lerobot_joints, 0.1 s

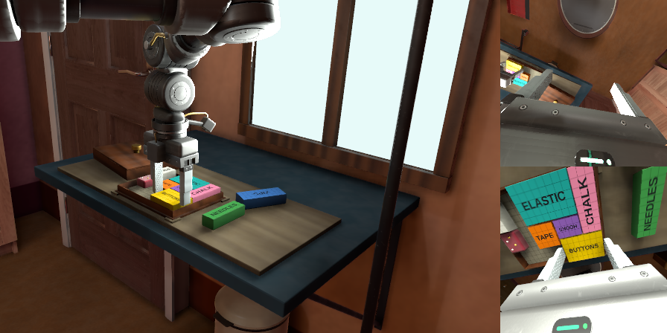R joints 93 43 -113 110 -70 -5 -9, 472 -307 48, 1 0 -100, -26 -97 0, 73. L joints 129 7 -85 128 -71 36 -141, 315 34 338, 0 0 -100, 0 100 0, 110. Torso joints 685. Camera -203 -779 407, 86 38 -34, 42 -90 5
{"right_j1.pos": 93.4, "right_j2.pos": 43.0, "right_j3.pos": -113.1, "right_j4.pos": 110.5, "right_j5.pos": -69.7, "right_j6.pos": -5.2, "right_j7.pos": -8.9, "right_grip.pos": 67, "left_j1.pos": 128.9, "left_j2.pos": 7.2, "left_j3.pos": -84.5, "left_j4.pos": 127.9, "left_j5.pos": -71.1, "left_j6.pos": 35.8, "left_j7.pos": -141.2, "left_grip.pos": 100, "t1.pos": 684.9}

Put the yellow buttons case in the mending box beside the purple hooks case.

{"right_j1.pos": 93.5, "right_j2.pos": 43.0, "right_j3.pos": -113.1, "right_j4.pos": 110.5, "right_j5.pos": -69.7, "right_j6.pos": -5.2, "right_j7.pos": -8.9, "right_grip.pos": 78, "left_j1.pos": 128.9, "left_j2.pos": 7.2, "left_j3.pos": -84.5, "left_j4.pos": 127.9, "left_j5.pos": -71.1, "left_j6.pos": 35.8, "left_j7.pos": -141.2, "left_grip.pos": 100, "t1.pos": 684.9}
